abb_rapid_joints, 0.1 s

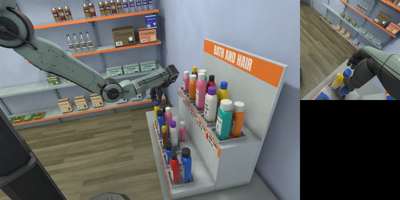R joints 23 34 62 38 -102 -82, 635 -99 205, -13 6 -99, 38 93 1, 40, tips 20 27 149, 30 86 150, 8 85 150, -13 48 80. Torso joints 840. Base. Camera -33 -722 748, 60 62 -50, 66 -74 -12
MoveAbsJ [22.7,34.1,62.1,38.1,-101.6,-81.6], vmax, fine, tool0;
g_MoveTo 40.0;
Set_thumb [19.6,26.6,148.6];
Set_index [30.5,86.5,149.6];
Set_middle [7.9,85.1,149.8];
Set_ring [-13.2,48.4,80.0];
Set_torso [840.2];
Set_base [0.0,0.0,0.0];

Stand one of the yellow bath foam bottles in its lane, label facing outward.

MoveAbsJ [22.8,34.0,60.2,37.9,-100.0,-82.9], vmax, fine, tool0;
g_MoveTo 21.8;
Set_thumb [19.6,37.2,148.6];
Set_index [30.5,75.8,149.6];
Set_middle [7.8,74.5,149.8];
Set_ring [-13.2,48.1,80.2];
Set_base [-0.2,0.0,0.0];
